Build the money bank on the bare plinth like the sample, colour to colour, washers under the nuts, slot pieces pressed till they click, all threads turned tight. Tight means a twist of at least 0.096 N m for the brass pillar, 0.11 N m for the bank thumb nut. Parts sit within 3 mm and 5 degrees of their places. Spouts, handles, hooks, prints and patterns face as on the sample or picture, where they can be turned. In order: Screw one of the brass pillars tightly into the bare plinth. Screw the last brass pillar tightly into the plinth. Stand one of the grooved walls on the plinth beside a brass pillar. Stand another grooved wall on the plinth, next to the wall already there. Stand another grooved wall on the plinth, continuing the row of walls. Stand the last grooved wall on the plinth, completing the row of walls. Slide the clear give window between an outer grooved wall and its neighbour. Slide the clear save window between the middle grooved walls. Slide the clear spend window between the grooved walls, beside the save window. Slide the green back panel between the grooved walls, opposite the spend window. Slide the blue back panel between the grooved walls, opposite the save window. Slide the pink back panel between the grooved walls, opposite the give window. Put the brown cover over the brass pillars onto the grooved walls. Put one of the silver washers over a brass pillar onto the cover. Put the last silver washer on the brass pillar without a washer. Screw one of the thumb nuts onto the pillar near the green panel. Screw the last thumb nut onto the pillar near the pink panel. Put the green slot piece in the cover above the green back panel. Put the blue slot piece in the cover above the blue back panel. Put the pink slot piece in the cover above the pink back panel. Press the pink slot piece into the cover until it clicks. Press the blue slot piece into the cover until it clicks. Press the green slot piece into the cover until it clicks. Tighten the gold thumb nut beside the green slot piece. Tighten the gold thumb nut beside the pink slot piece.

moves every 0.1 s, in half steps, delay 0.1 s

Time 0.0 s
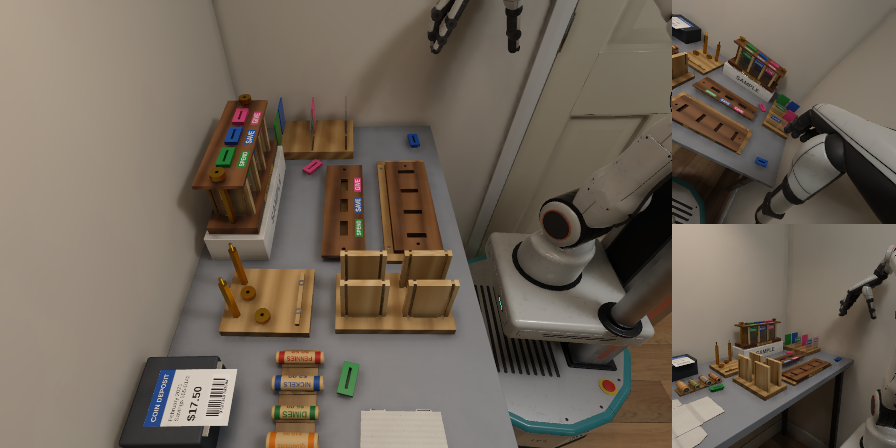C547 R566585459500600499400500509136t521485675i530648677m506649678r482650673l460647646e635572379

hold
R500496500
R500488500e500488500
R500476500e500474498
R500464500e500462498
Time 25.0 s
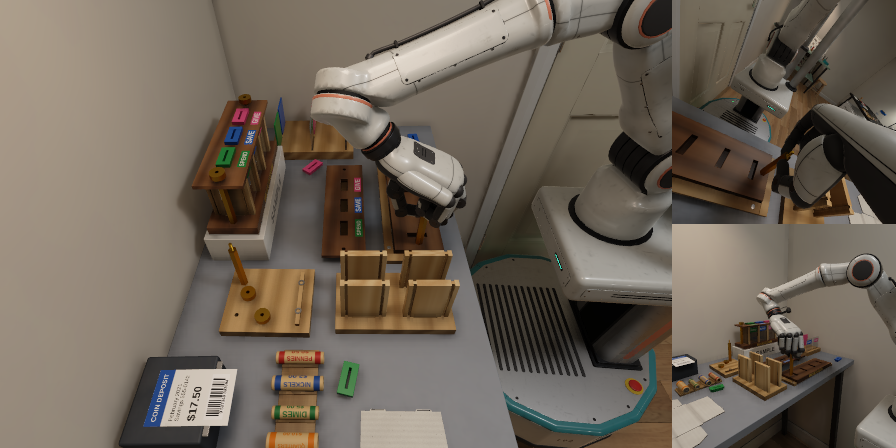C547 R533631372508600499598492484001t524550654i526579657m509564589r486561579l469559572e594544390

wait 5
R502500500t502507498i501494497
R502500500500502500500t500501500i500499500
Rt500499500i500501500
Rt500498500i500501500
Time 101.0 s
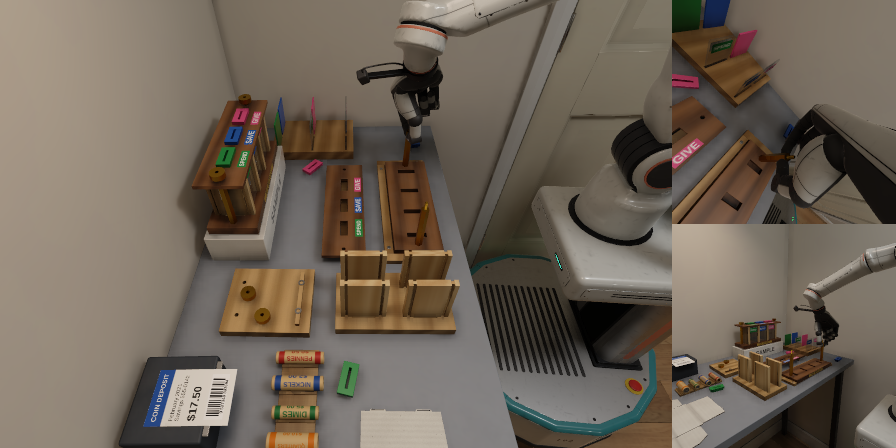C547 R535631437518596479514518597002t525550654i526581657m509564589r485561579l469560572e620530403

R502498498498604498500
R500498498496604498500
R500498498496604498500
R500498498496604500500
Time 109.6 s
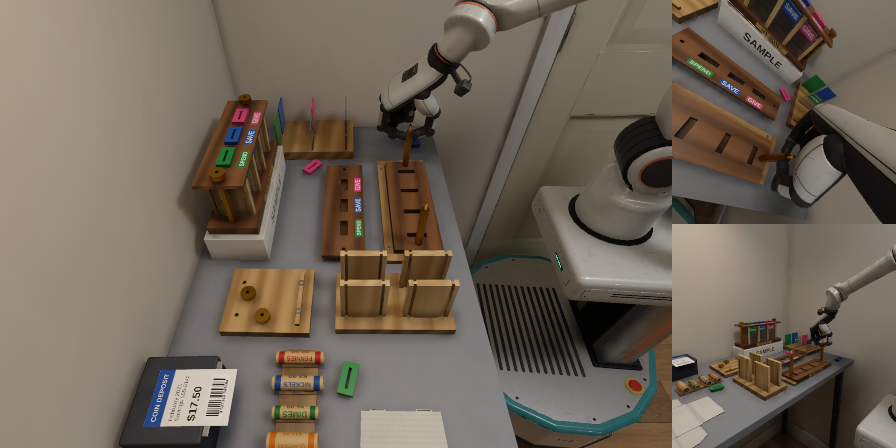C547 R534631438525596512409519538001t525550654i526581657m509563589r486560580l469559572e644526399

R504498500502568498500
R504498500500578498500
R504498500500592498500
R502498500500602496500
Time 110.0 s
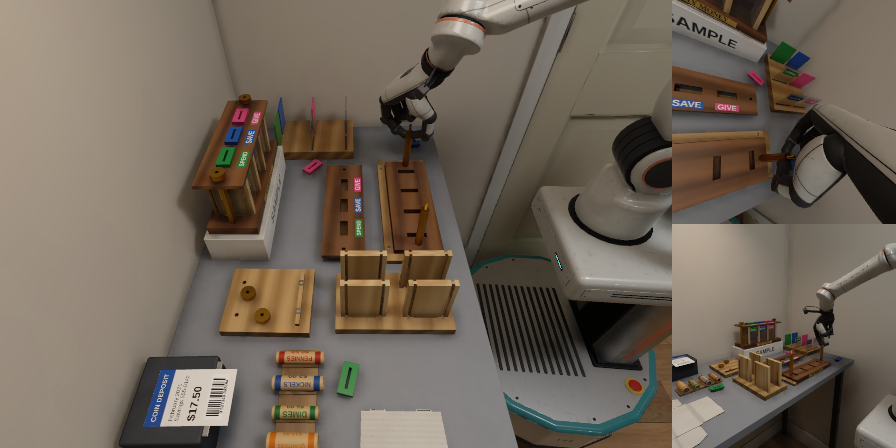C547 R535631438527596497440519578001t525550654i526582657m509563589r486560580l469559572e636527400

R502498500500604496500
R502498498500604496500
R502498498498604496500
R502498498498604498500
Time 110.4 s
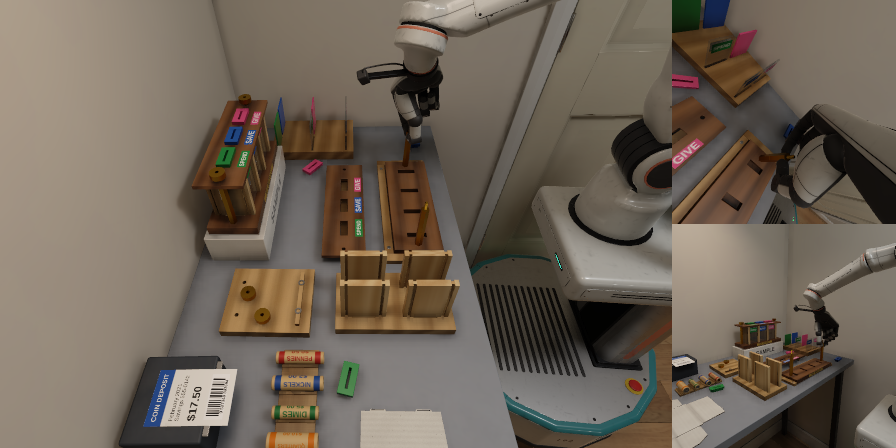C547 R535631436518596479514518597001t525550654i526581657m509563589r486560580l469559572e620530403

R502498498498604498500
R500498498496604498500
R500498498496604498500
R500498498496604500500
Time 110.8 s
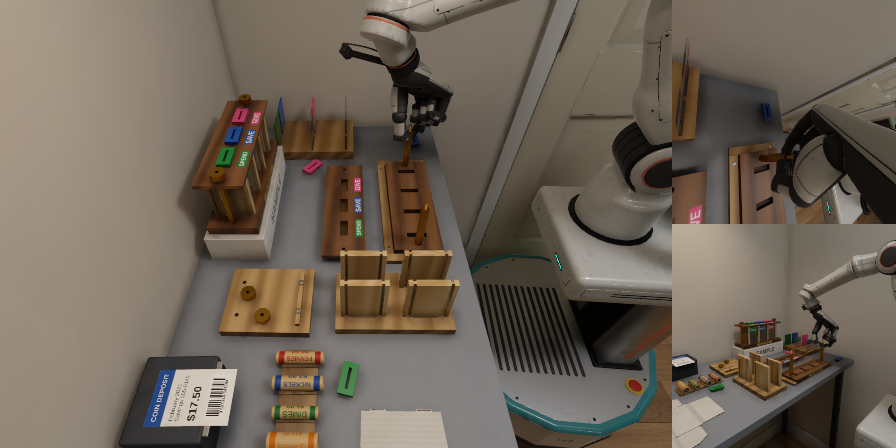C547 R534631435498596473580518558001t525550654i526582657m509563589r486560580l469559572e609535408

R500498498496604500500
R500498498496604500500
R500498500498604500500
R500498500498596502500
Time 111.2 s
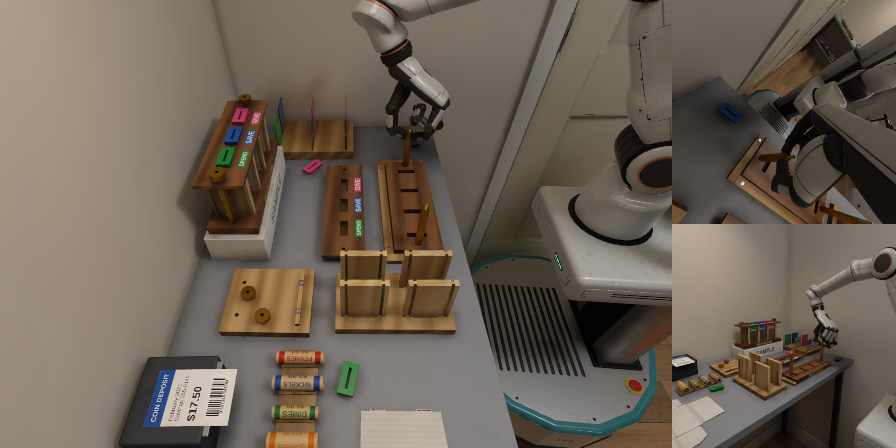C547 R533631435478596486595518473001t525550654i526581657m509563589r486560580l469559572e608536413

R500498500498586504500
R500498500498568504500
R500498502498548502500
R502498502498526502500
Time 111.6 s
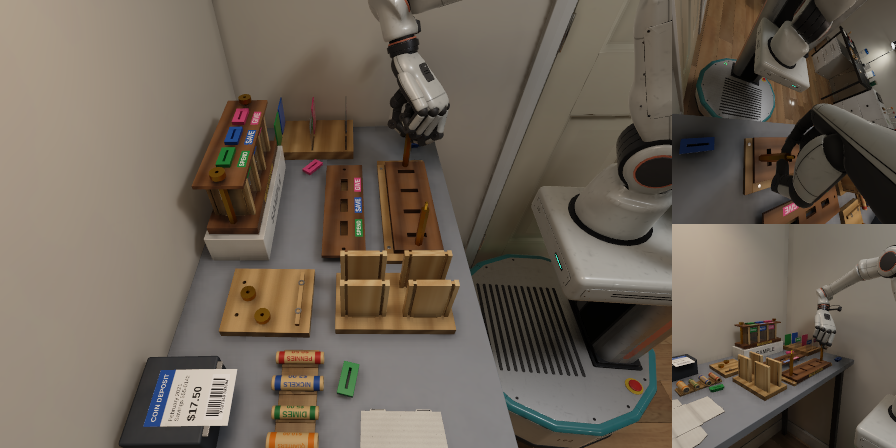C547 R532631436474596498571518432001t525550654i526581657m509563589r486560580l469559572e613534414

Rt499510496m500501500r499501499
R502498502500502502500
hold
hold
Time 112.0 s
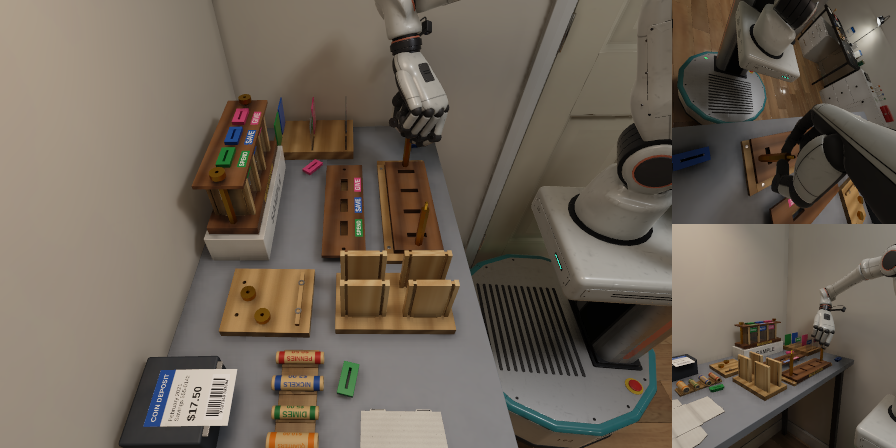C547 R532631436473596499565517426001t524550654i526582657m509564589r485561579l469559572e613534414

Rt500505498i501494497
R502498500502502502500t500499500i500500501
Ri500501500
Rt500498500i500502500
Rt500498500i500503500
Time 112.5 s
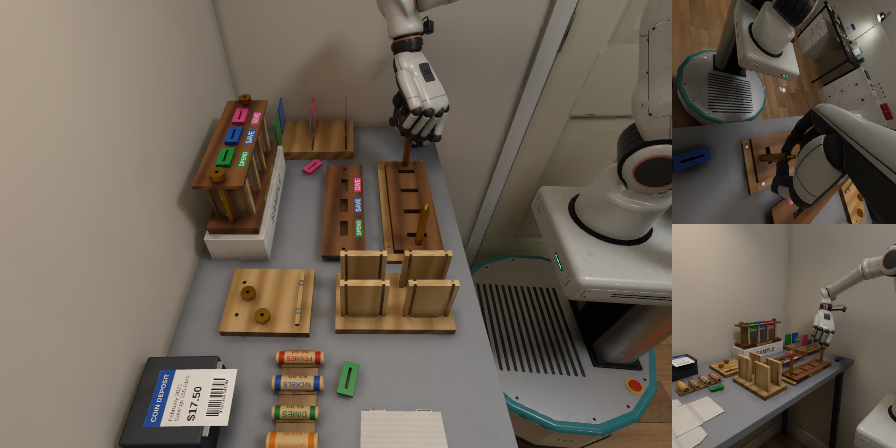C547 R532631436473596500564518425005t524548655i525583657m509564589r485561579l469559572e614533414

Rt500497500i499503500
R502498500498490500500t500495500i499506499m500498506r500499502l500500503
R502498500496476498500t500497500m500499508r500497509l501497507
R502500502496458496500m500500508r500498506l501498505
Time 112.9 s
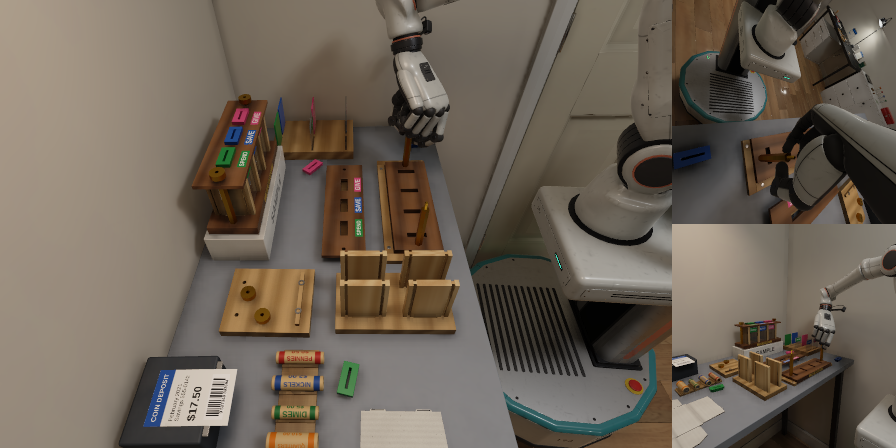C547 R532631436473596496570517431011t524544655i525589656m509563595r486559583l469558576e613534415

R502500502496442494500m499500508l501498507
R500500500497426490500m499499507r501498505l501499506
R500500500497414486500m500500503l501498504
R500500500499406484500m500500503r500498504l501500502
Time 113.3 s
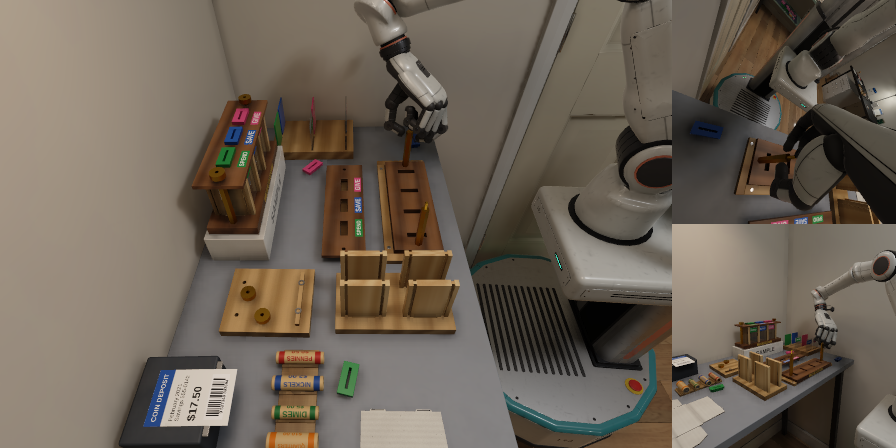C547 R533631436486597481597510477011t524543655i525590656m509562603r486556590l470556583e603539415

R500500500501402484500m500500503r499500503l500500501
R500500500505400484500l500500501
R500500500509400485500m500500502r500501502
R502500500511396487500m500500502
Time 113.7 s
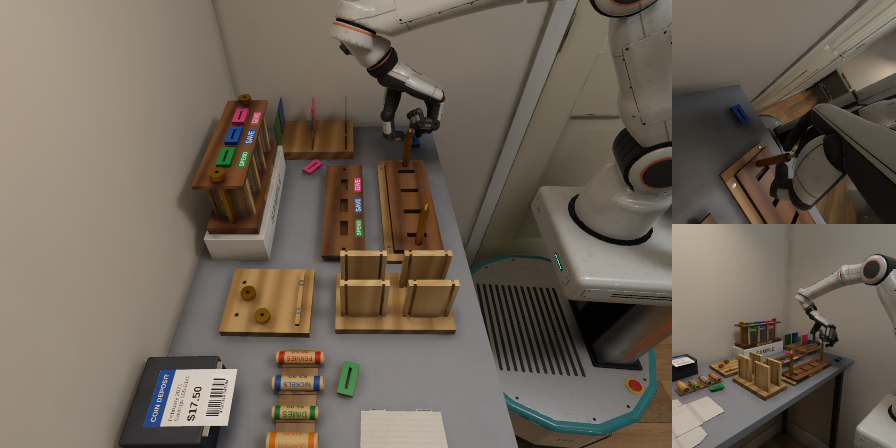C547 R534631436512598482586499550011t524543655i525590656m509562605r486556593l469555585e599540408

R502500500509396491500
R500498500506398496500
R500498502504398500500
R502498502504398502500
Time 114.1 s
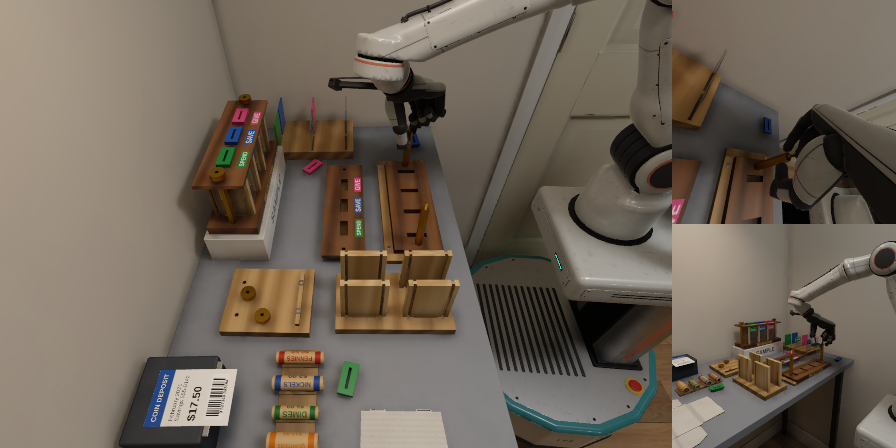C547 R535631437524597500525494597011t524543655i525590656m509562606r486557594l469555585e613532400

R502498500502400502500
R500498500500402502500
R500498500500406504500
R502498500500412504500
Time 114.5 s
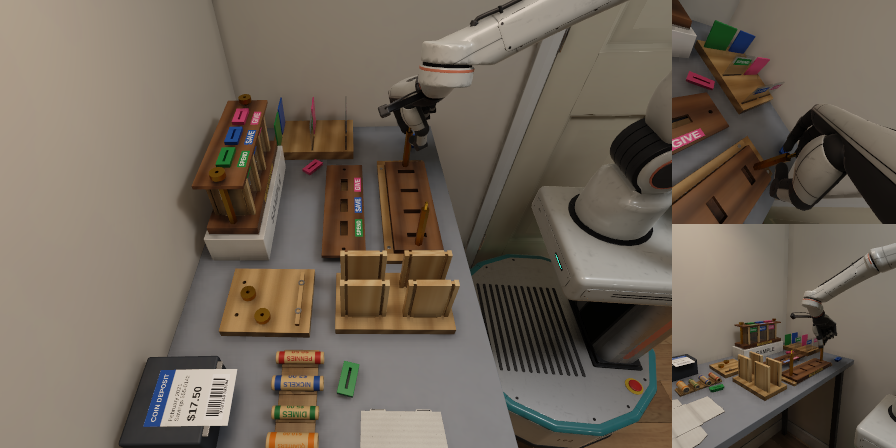C547 R534631439518597515453495588011t524543655i525590656m509562606r486557594l469555585e638526399

R502498498500420504500
R500498498500428504500
R500498498498436504500
R500498500498450504500m499500499
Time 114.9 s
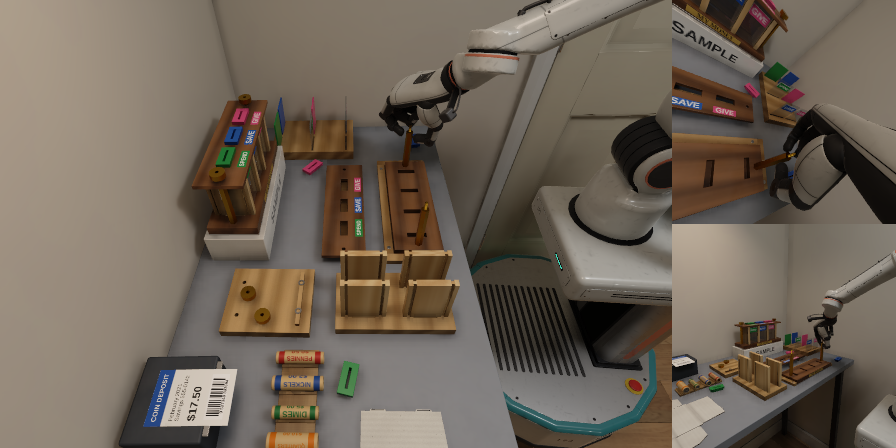C547 R534632439507597521413495550011t524543655i525590656m509562606r486557594l469555585e654526397

R500496500500466504500
R502498500500476502500
R500498500498478502500
R500500500498476502500
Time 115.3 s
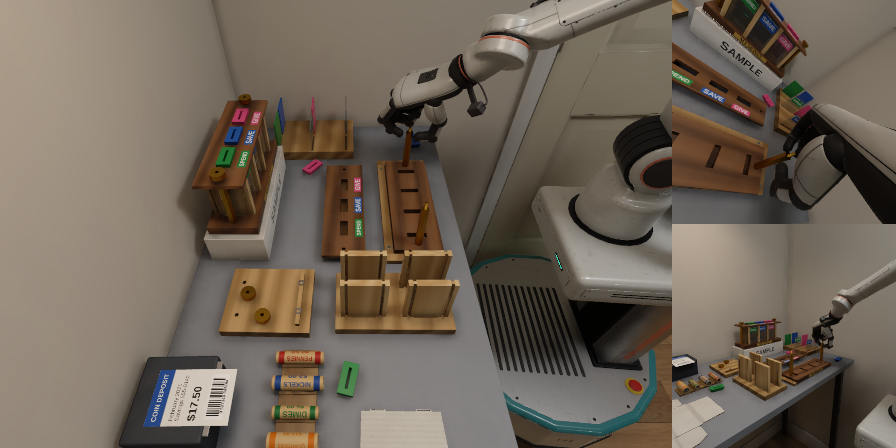C547 R533631439501598522404495529011t524543655i525590656m508562606r486557594l469555585e657527395

R502500500500476502500
R502498500500478500500m501500500
R500498500500476500500
R500500500500476500500
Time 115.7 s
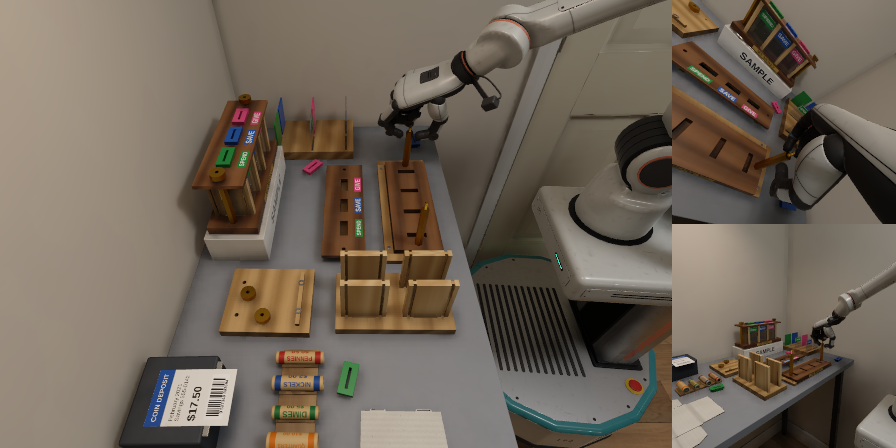C547 R533631439497598522401494511011t524543655i525590656m509562605r486557594l469555585e658527394

R500500500500476500500
R500500498498476500500
R500500498498474500500
R500500498500474502500
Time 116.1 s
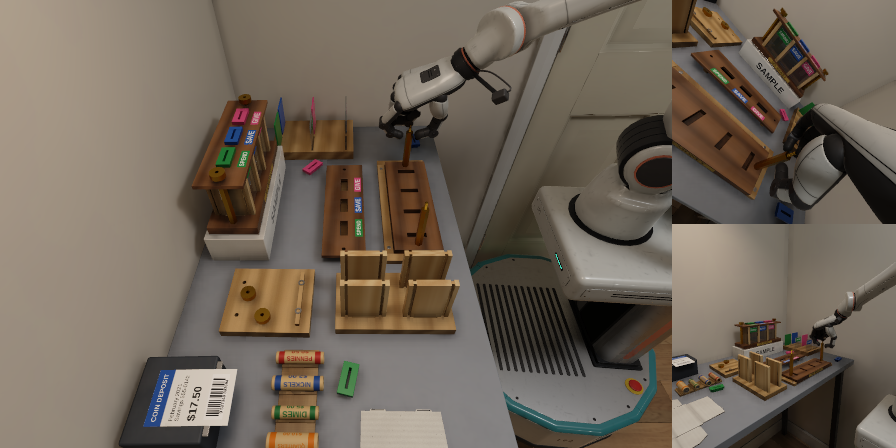C547 R533631439492598520401494490011t524543655i525590656m509562605r486557594l469555585e656527394

R500500500500474502500
R500500500500476500500
R500500498500476500500m499500500
R500500498500470500500
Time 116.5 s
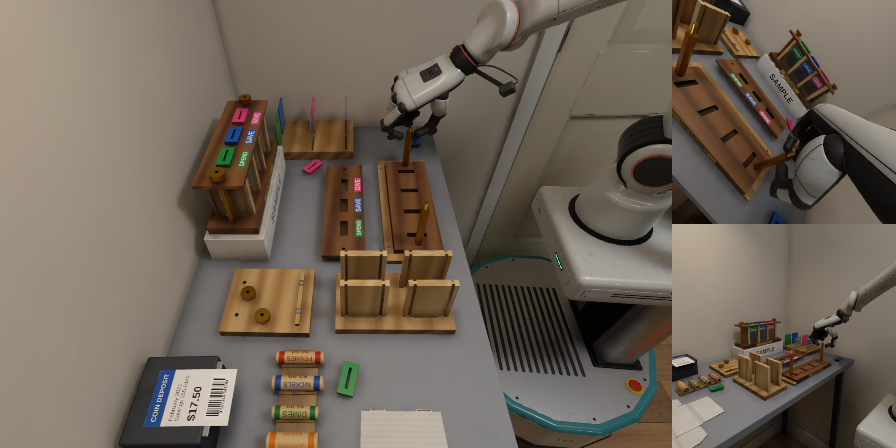C547 R532631438488598518405494471011t524543655i525590656m509562605r486557594l469555585e653526394

R500500500500456500500
R500500500500446500500
R500500500500442500500
R500500500500430500500m500501501
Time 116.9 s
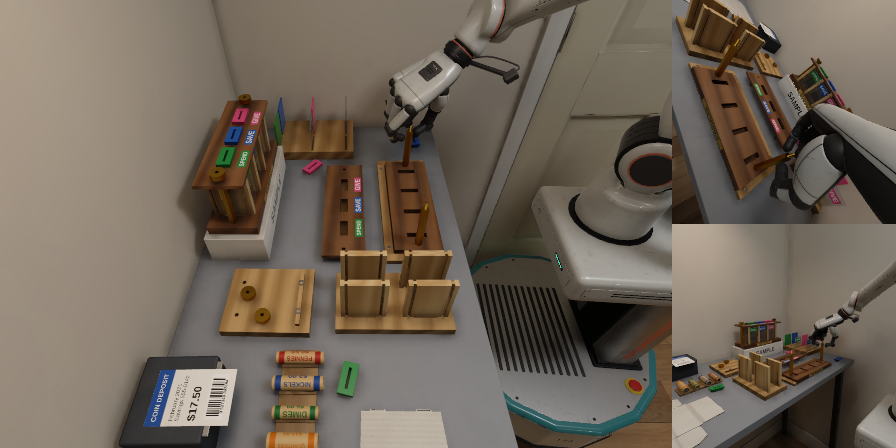C547 R532631438481597512425493434011t524543655i525590656m508562605r486557594l469555585e644526400

R500500500500418498500
R502502500498424498500
R502502502498444498500
R502502502500468498500
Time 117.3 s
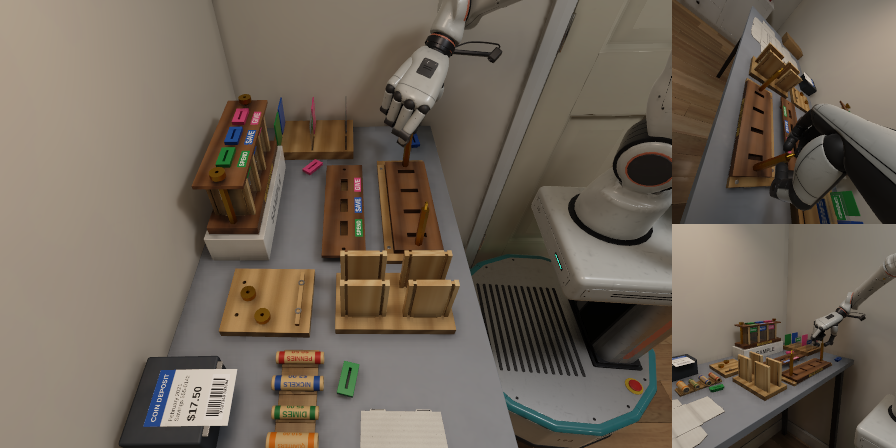C547 R531631437477597501463492407011t524543655i525591656m508562606r486557594l469555585e630528411

R502502500500488496500
hold
Rm501500500
R500498500500500500500
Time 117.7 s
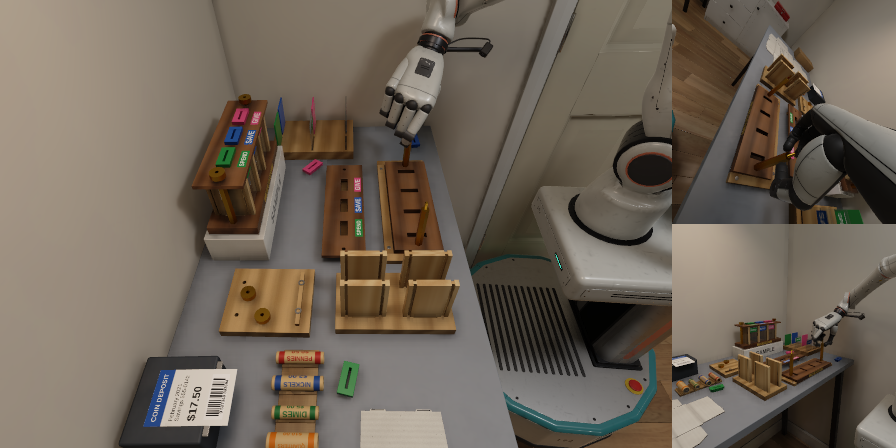C547 R532631437479598500468493405011t524543655i525591656m509562606r486557594l469555585e627529413

Rt500505500i500495500
R502500500500502500500m499500500
R502500500500504500500i501495500
Rt500502500i501495500
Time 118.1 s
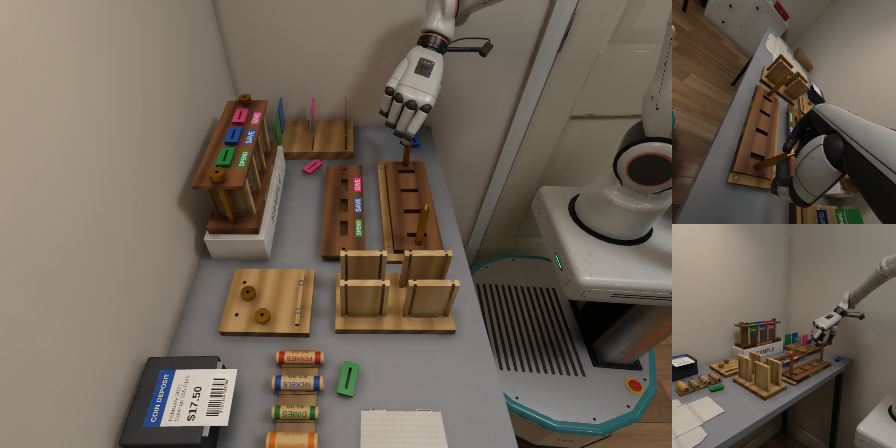C547 R531631437479598500467493406005t524548655i525586657m509562605r486557594l469555585e628529412

Rt500502500i500495500
Rt500497500i500495500
R502498500500506500500t500497500i500495500
R502498500500518500500t500499500i500499500
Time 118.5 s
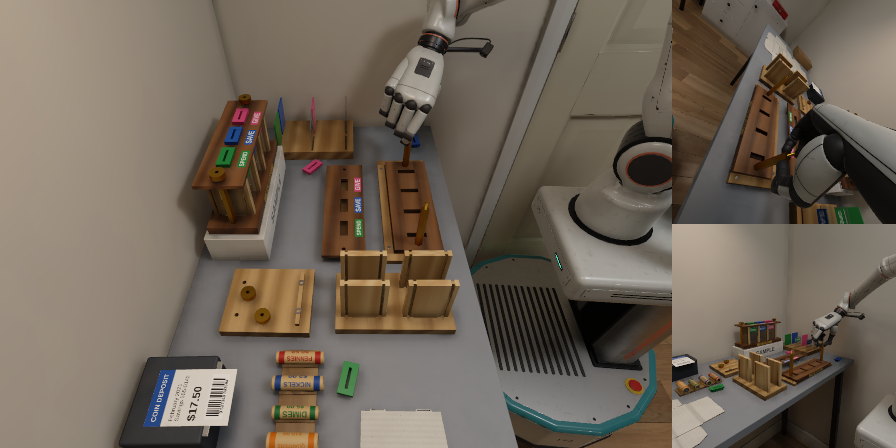C547 R531631437479598501465493407004t524546655i526581657m509562605r486557594l469555585e628529412

R502500500500538502500t501508497i501494496m500500498r500501498l501500498
R502500500500558502500t502515494i503488492m500500495r500500496l501501496
R504498500502570500500t502519491i503483490r500500496
R504496500502574502500m500500495r500500496l501501496
